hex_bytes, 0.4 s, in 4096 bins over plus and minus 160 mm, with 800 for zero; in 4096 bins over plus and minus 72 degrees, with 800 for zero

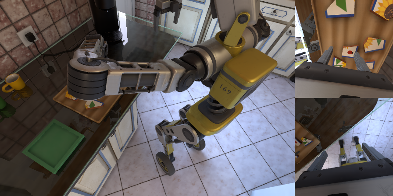R 101 422 727, 0 100 0, 81 0 59, 110. L -186 593 520, -1 100 1, -79 -1 62, 66. Base. Camera 1551, 2 82 58, 100 -3 0

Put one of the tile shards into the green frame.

8008008008008008000007629227F97FC8017B1673800800800
